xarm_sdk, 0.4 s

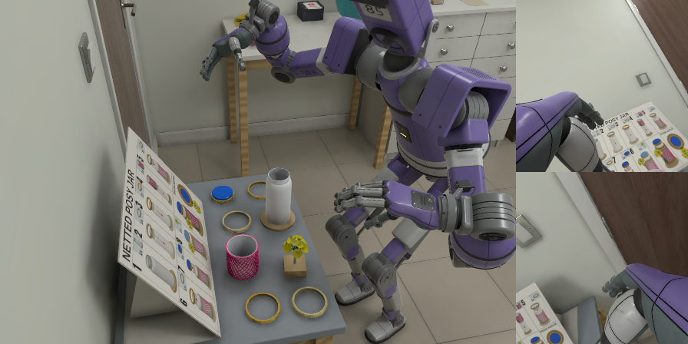R 473 -299 1062, 47 72 -51, 73 -64 -23, 96, tips 15 -12 123, 21 106 124, 4 106 125, -13 107 122. L 485 325 1031, 51 -57 -64, -61 28 -74, 79, tips 15 -2 126, 21 -95 126, 4 -97 125, -12 -99 122. Camera 933 779 1588, -37 -70 -60, -88 47 0
right.set_servo_cartesian([472.6, -299.3, 1062.5, -155.8, -55.9, 28.3])
right.set_gripper_position(850)
right.move_thumb(14.9, -12.0, 123.1)
right.move_index(21.1, 105.6, 124.2)
right.move_middle(3.9, 106.3, 125.3)
right.move_ring(-12.6, 106.7, 121.6)
left.set_servo_cartesian([484.9, 325.0, 1031.2, -130.9, -12.0, -128.2])
left.set_gripper_position(699)
left.move_thumb(15.2, -1.9, 125.6)
left.move_index(21.0, -94.8, 126.2)
left.move_middle(4.1, -96.9, 125.3)
left.move_ring(-12.5, -98.8, 121.6)

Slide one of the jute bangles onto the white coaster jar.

right.set_servo_cartesian([472.7, -299.4, 1062.3, -155.8, -55.9, 28.3])
left.set_servo_cartesian([499.5, 325.6, 983.8, -132.6, 12.8, -145.6])
left.set_gripper_position(776)
left.move_thumb(15.2, 4.5, 123.9)
left.move_index(21.0, -98.2, 125.5)
left.move_middle(4.1, -97.5, 125.2)
left.move_ring(-12.5, -98.6, 121.6)
